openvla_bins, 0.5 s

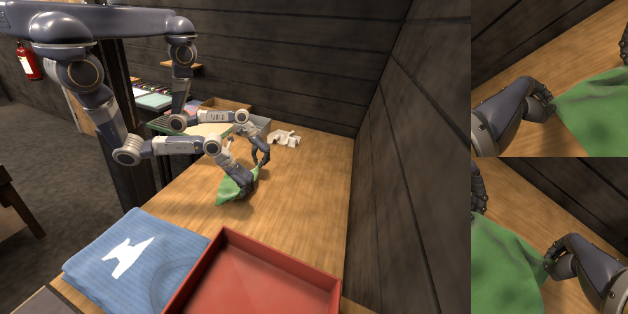R 31 128 872, 0 75 66, 94 23 -26, 2, tips 18 43 121, 21 60 125, 3 60 125, -13 56 122, -28 58 109. L 110 32 1023, -10 89 44, -93 -24 28, 1, tips 18 -43 122, 21 -60 125, 4 -58 124, -12 -55 121, -28 -57 109. Base. Camera 1469, 5 -83 -55

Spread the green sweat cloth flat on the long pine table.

108 88 109 128 129 129 0 128 128 128 128 126 128 128 128 128 128 127 128 128 127 128 113 89 107 127 142 137 0 128 128 128 128 129 128 128 128 128 128 128 128 128 128 128 128 128 128
